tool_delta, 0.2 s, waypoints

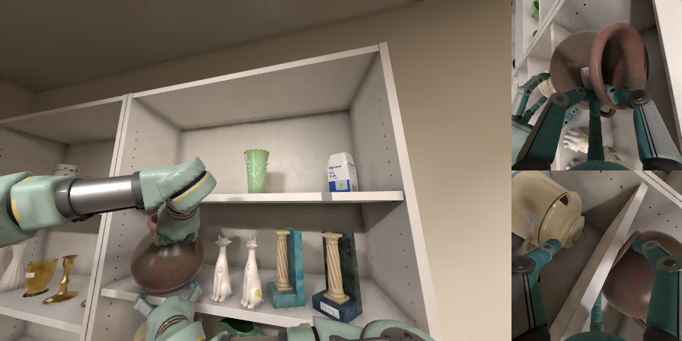R -218 247 486, -48 15 87, -8 -99 13, 116, tips 0 -66 147, 57 33 147, -57 33 147. L -210 74 471, -40 48 78, -22 -88 42, 6, tips 0 16 146, 5 -7 143, -5 -6 142. Camera 227, 0 -21 98, 100 0 0

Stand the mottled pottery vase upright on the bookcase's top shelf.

R500503530500500500501t500500500i500500500m500500500 L501501498497499501501t500479487i482515485m518514486
